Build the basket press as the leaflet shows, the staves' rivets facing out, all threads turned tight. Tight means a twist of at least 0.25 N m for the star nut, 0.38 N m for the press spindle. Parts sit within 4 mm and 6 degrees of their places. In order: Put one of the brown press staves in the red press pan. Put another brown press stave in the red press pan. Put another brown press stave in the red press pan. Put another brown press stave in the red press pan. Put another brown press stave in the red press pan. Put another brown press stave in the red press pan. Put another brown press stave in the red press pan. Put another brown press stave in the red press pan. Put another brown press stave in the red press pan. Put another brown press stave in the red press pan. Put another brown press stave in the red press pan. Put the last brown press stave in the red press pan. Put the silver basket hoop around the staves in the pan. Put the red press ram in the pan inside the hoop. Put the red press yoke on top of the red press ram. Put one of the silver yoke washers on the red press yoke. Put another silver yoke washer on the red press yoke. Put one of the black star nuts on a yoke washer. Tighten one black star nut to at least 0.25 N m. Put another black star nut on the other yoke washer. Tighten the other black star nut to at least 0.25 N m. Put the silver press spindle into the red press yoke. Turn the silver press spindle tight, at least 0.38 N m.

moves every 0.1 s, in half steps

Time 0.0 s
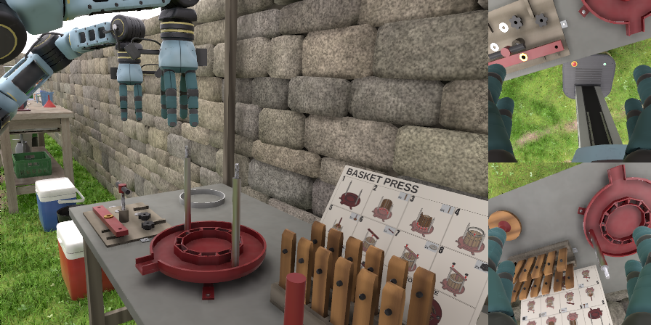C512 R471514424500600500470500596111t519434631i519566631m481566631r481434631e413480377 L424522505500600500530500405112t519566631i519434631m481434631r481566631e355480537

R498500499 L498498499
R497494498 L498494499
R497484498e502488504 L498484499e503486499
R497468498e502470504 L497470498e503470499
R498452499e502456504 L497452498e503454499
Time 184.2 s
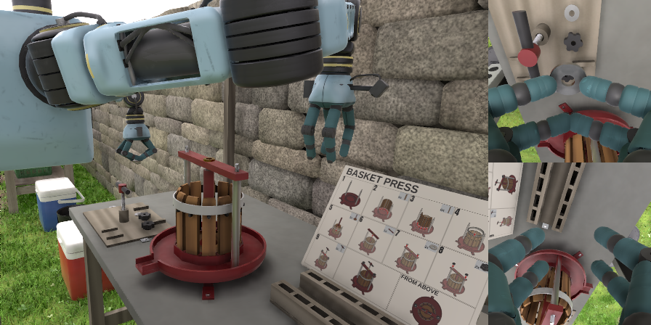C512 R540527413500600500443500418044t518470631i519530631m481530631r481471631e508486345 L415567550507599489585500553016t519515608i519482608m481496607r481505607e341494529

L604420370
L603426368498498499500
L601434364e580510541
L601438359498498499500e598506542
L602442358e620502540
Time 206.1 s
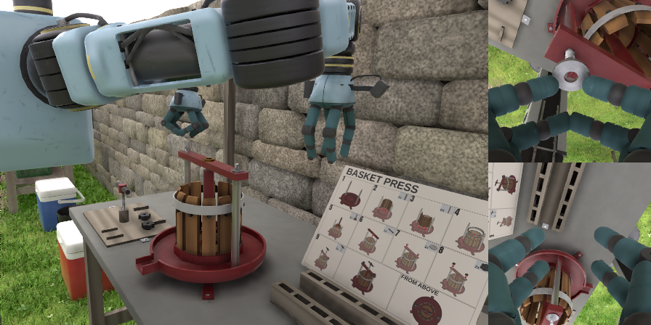C512 R540527413500600500443500418044t518470631i519530631m481530631r481471631e507486344 L459539502492598483591500458017t519517609i519484608m481495608r481506608e393497538

Lt500494497i500509494
hold
hold
L497500501
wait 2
L496508500501500498500
L497516498500500496500
L495522497501500494500
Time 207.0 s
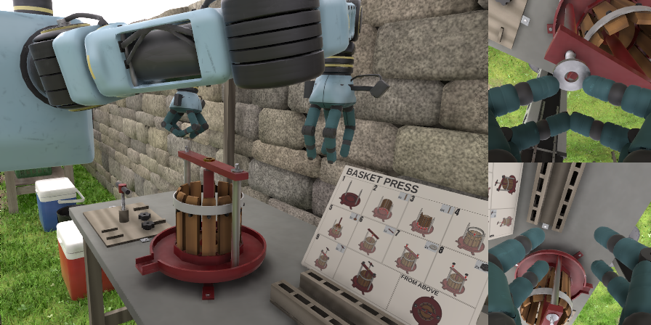C512 R540527413500600500443500418044t518470631i519530631m481530631r481471631e507486344 L459540502493598483591499458017t519517609i519484608m481495608r481506608e392498538

L495522497501500494500
L494518499500500496500
L496514500
hold
hold
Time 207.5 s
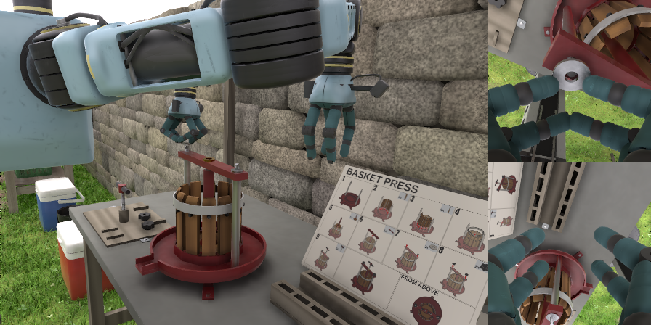C512 R540527413500600500443500418044t518470631i519530631m481530631r481471631e507486344 L459544502496598483591497458017t519517609i519484608m481495608r481506608e390499538

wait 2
L497500498
hold
L497506498
L498510499
L498518499
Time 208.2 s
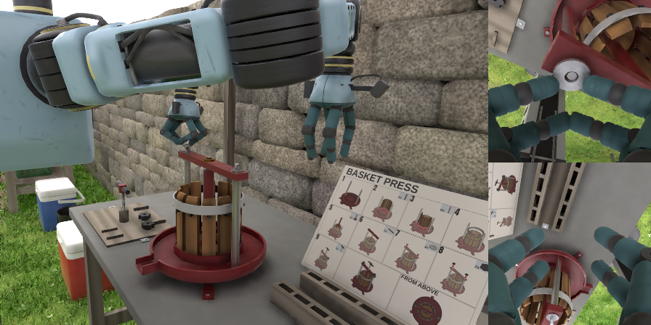C512 R540527413500600500443500418044t518470631i519530631m481530631r481471631e507486344 L459545502496598483591497458017t519517609i519484608m481495608r481506608e390500539

L498522499
L498522499
L498516499
hold
hold
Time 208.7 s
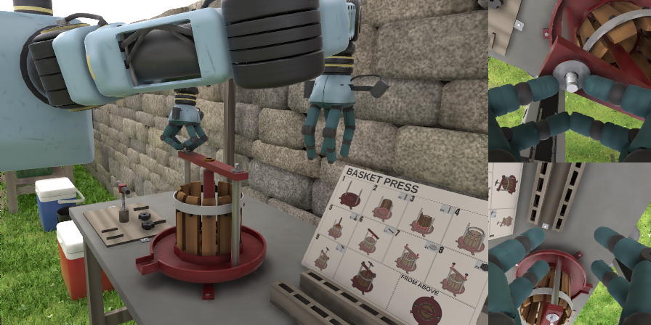C512 R540527413500600500443500418044t518470631i519530631m481530631r481471631e507486344 L459548502496598483591497458017t519517609i519484608m481495608r481506608e390501538

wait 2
Lt500497498i500504498m500503498r500496498
Lt500500501i500501500m500501500r500500501
Lt500502500i500498500m500498500r500502500
Lt500505500i500495500m500496499r500504499
Lt500509501i500490501m500484499r500516499
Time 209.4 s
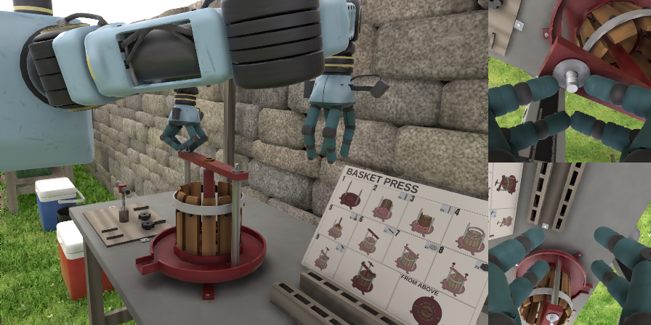C512 R540527413500600500443500418044t518470631i519530631m481530631r481471631e507486344 L459548502496598483591497458020t519519609i519483608m481493609r481508609e390501538

Lt500508502i500491502m500481502r500517502
Lt500504501r500514502
hold
Lr500504501
hold
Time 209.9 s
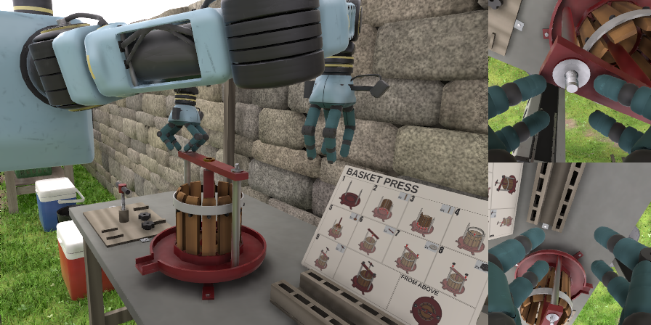C512 R540527413500600500443500418044t518470631i519530631m481530631r481471631e507486344 L459548502496598483591497458036t519526611i519474610m481474610r481526610e390501538

L497494501
L497486501
L497468501
L498450499
L498442499
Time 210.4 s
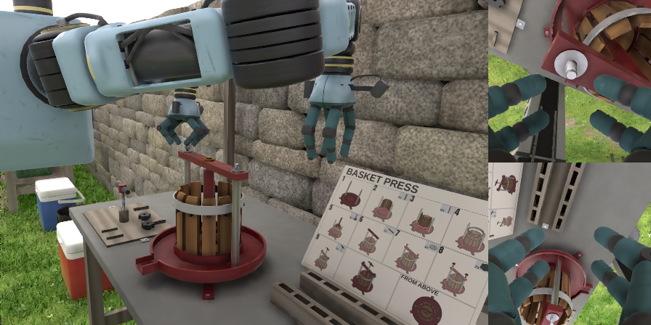C512 R540527413500600500443500418044t518470631i519530631m481530631r481471631e507486344 L459543502496598483591497458036t519526611i519474610m481474610r481526611e390500538

L497450498
L498464499
L498480499500500500500
hold
hold
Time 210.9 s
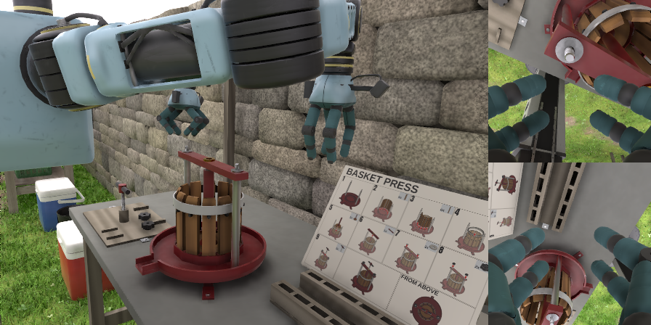C512 R540527413500600500443500418044t518470631i519530631m481530631r481471631e507486344 L459537502496598483591497458036t519526611i519474610m481474610r481526611e391497538

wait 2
Lt500502503i500498503m500498503r500502503
Lt500510512i500489512m500489512r500510512
Lt500523518i500475519m500475519r500525519
Lt500531516i500467517m500467517r500533517
Lt500525509i500472510m500472510r500528510
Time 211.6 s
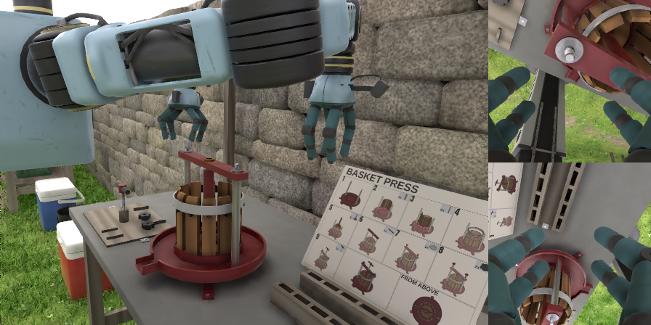C512 R540527413500600500443500418044t518470631i519530631m481530631r481471631e507486344 L459537502496598483591497458081t519549629i519452628m481452629r481548629e391497538

Li500482503m500482503r500518503
Lt500508500m500492500r500508500
hold
hold
L497504510500496500500t500488500i500512500m500511500r500489500
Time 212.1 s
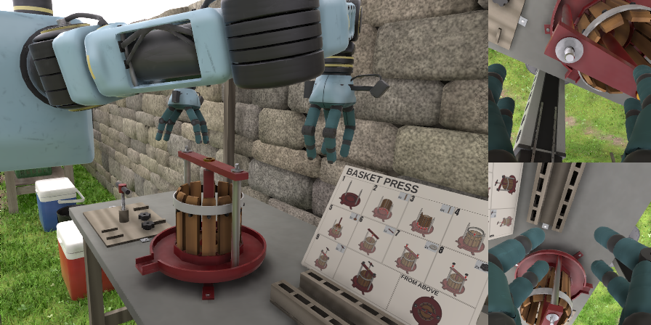C512 R540527413500600500443500418044t518470631i519530631m481530631r481471631e507486344 L459537502496598483591497458112t519566631i519434631m481434631r481566632e391497538

L499510522503490499500t500488500
L501520539503480499500t500490499i500510499m500511499r500490499
L502526554505474499500t500490499i500510499m500510499r500491499
L501532563505468499500t500489500i500511500m500511500r500490500
L499536566507466499500t500488500i500512500m500512500r500489500
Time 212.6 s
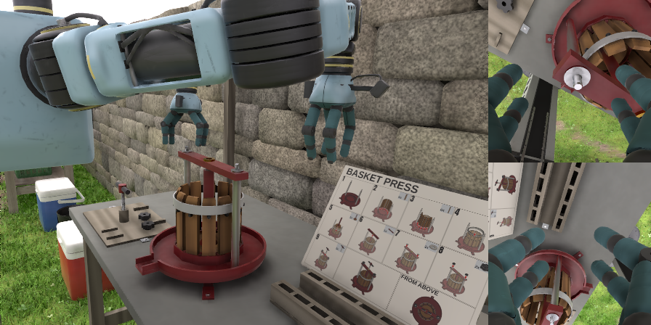C512 R540527413500600500443500418044t518470631i519530631m481530631r481471631e507486344 L460541510498599485595497470080t519548631i519451631m481451631r481550631e387498539

L492544558507468499500t500488500i500512500m500512500r500489500
L485552551507470499500t500488500i500511500m500511500r500490500
L476558542504470500500t500495500i500511500m500510500r500489500
L470562536504472500500t500495500i500505500m500505500r500495500
L465564529504472500500i500504500m500504500r500496500
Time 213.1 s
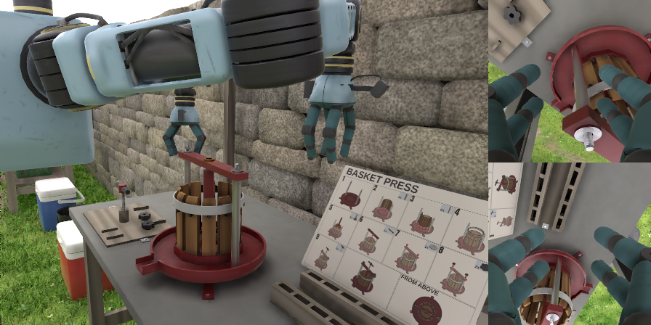C512 R540527413500600500443500418044t518470631i519530631m481530631r481471631e507486344 L457552521501599488600498492052t519534631i519466631m481466631r481536632e381501539

L464564523506472501500i500504499m500504499r500496499
L460566514506474501500t500490498i500516497m500516497r500484497
L458566509506474501500t500499500i500501500m500501500r500497500
L459568504504474500500t500502500
L457568503504474500500r500505501
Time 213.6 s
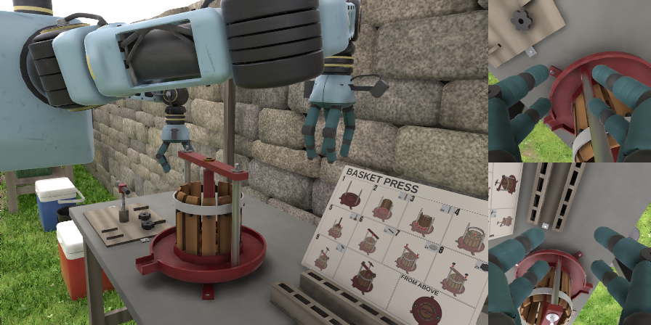C512 R540527413500600500443500418044t518470631i519530631m481530631r481471631e507486344 L450566524502600492599499511041t519529631i519472631m481472631r481529631e373504539

L457568503503474502500
L457566503503474502500
L457566503503474502500
L456568500503474502500
L456568500505474503500e480504495
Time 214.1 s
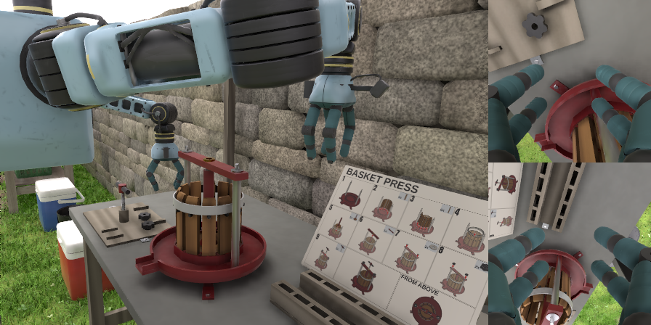C512 R540527413500600500443500418044t518470631i519530631m481530631r481471631e508486344 L441580525502600495596499529046t519531631i519469631m481469631r481531631e366507537

L456568500505474503500
L458566501505474503500
L458566501503474502500
L457566499503474502500
L459562500503474502500
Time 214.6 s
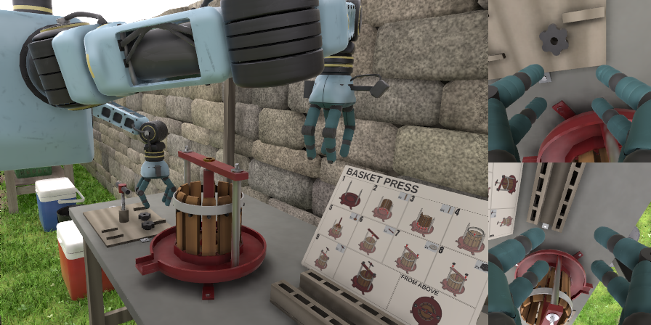C512 R540527413500600500443500418044t518470631i519530631m481530631r481471631e508486344 L433594526501600498589500546046t519531631i519469631m481469631r481531631e363508536

L466550499503480502500
L475536500502484501500
L484522500
hold
hold
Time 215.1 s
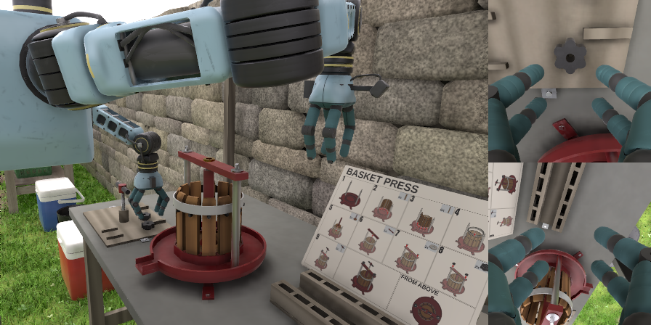C512 R540527413500600500443500418044t518470631i519530631m481530631r481471631e508486344 L428601526500600499583500556046t519531631i519469631m481469631r481531631e361510536

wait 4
L501498498
hold
hold
hold
L498506499
L498516499
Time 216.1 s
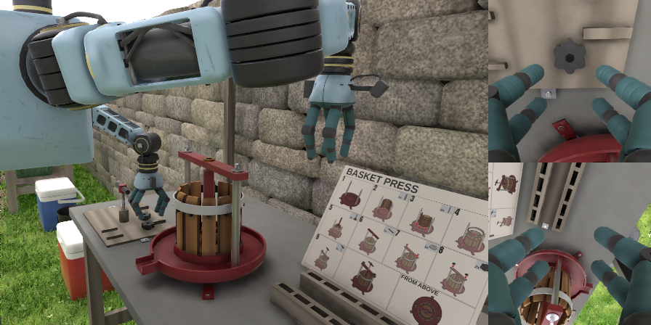C512 R540527413500600500443500418044t518470631i519530631m481530631r481471631e508486344 L428602526500600499583500556046t519531631i519469631m481469631r481531631e361510536

L498532499503498499500
L501544498
L501550498
L501548498
L498538499
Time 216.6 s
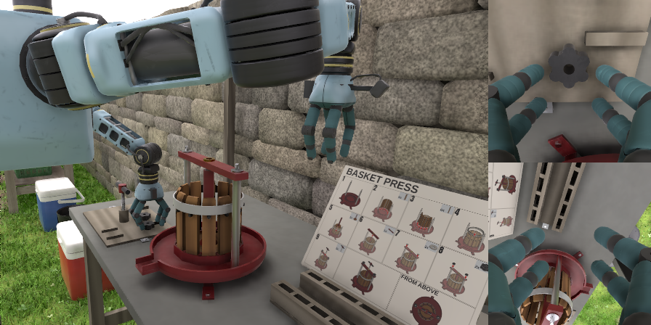C512 R540527413500600500443500418044t518470631i519530631m481530631r481471631e508486344 L429611526500600500583500556046t519531631i519469631m481469631r481531631e364514535

L498528499t500494500i500506500m500506500r500494500
Lt500488500i500512500m500512500r500488500
Lt500488500i500512500m500512500r500488500
Lt500496499i500507498m500507498r500493498
L498500499t500487495i500523491m500521492r500479492
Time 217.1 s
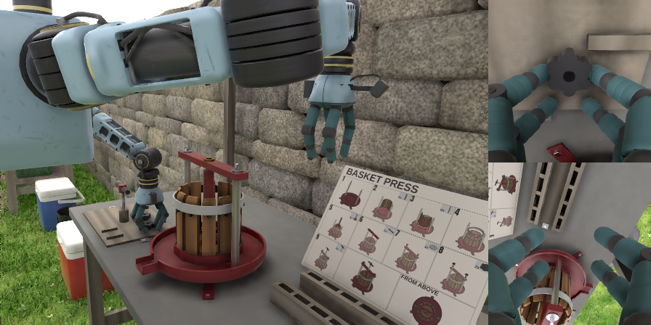C512 R540527413500600500443500418044t518470631i519530631m481530631r481471631e508486344 L428614526500600501583500556030t519523631i519477631m481481630r481519630e366515535

Lt500475488i500539478m500535480r500465480
Lt500469483i500545470m500538473r500461473
Lt500470484m500526480r500474480
L498496499t500473488i500542475m500522486r500478486
L498490499t500479493i500535483m500515493r500485492
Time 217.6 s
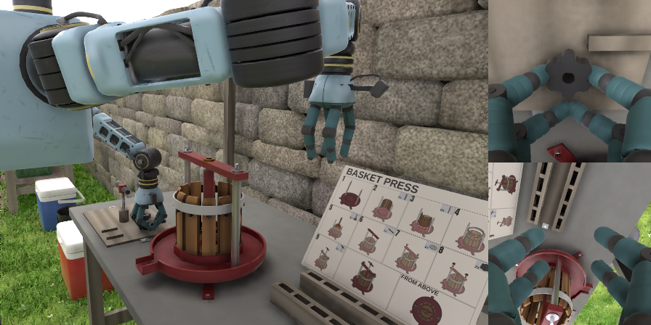C512 R540527413500600500443500418044t518470631i519530631m481530631r481471631e508486344 L428614526500600501583500556026t519520629i519478631m481495625r481505625e365515535

L498478499t500485495i500527489m500507497r500493497
L500456500t500485495i500525490m500506497r500493497
L500434496t500485496i500525491m500506498r500494498
L509410473
L523392444t500483494i500528488m500509495r500491495
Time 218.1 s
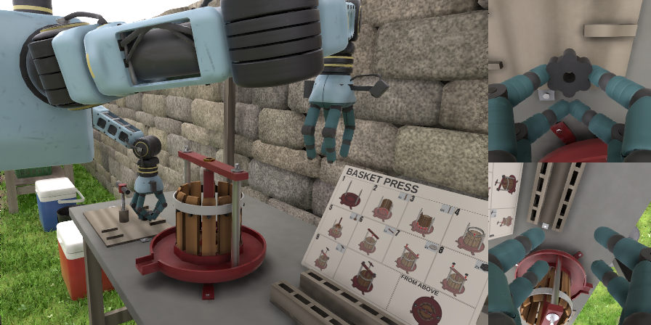C512 R540527413500600500443500418044t518470631i519530631m481530631r481471631e508486344 L429602524501600501583499556027t519521631i519478631m481494626r481506626e362512536

L533380418t500481492i500530486m500512493r500488493
L541374399i500531486m500513493r500487493e537484512
L545374388499500502500t500480492i500533484m500514492r500486492
L548376383t500479491i500535482m500516490r500484490
L554378381t500478491i500536482r500483490
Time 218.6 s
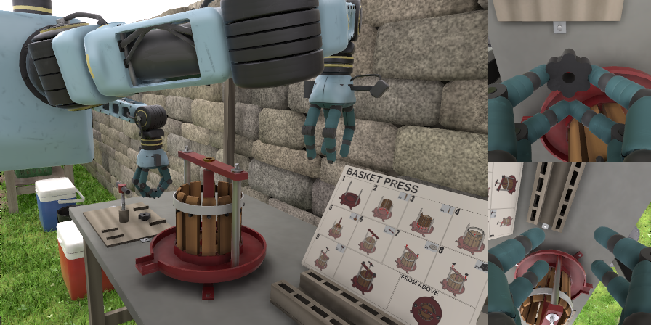C512 R540527413500600500443500418044t518470631i519530631m481530631r481471631e508486345 L438577503500600501582499557026t519520630i519478631m481495626r481505626e369509538

L560382382r500484490
L573388385i500535482
L584394389t500479492m500515491r500485491e661488479
L598400392
L608406398
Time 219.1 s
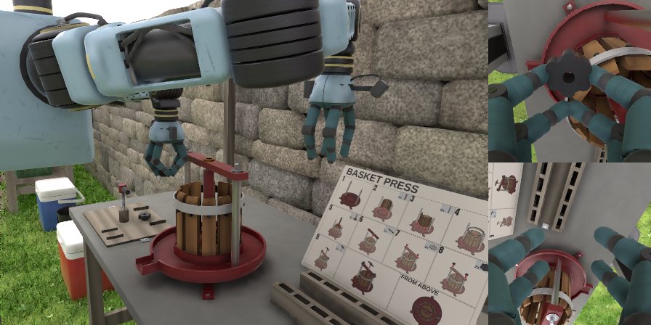C512 R540527413500600500443500418044t518470631i519530631m481530631r481471631e508486345 L455555481500600501583500557026t519520630i519478631m481495626r481505626e398508535

L617412403i500534483
L624418407e643442423
L631424411e632432409
L636430414t500480492m500514492
L639438418
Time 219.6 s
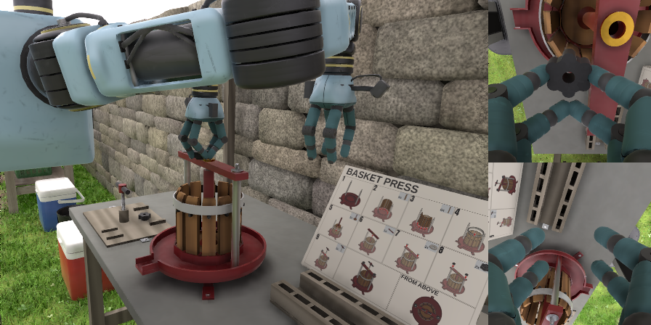C512 R540527413500600500443500418044t518470631i519530631m481530631r481471631e507486344 L481539462498600501583501556026t519520630i519478631m481495626r481505626e428497519

L636446423
L612458437
L584472453
L547488474
L522498490
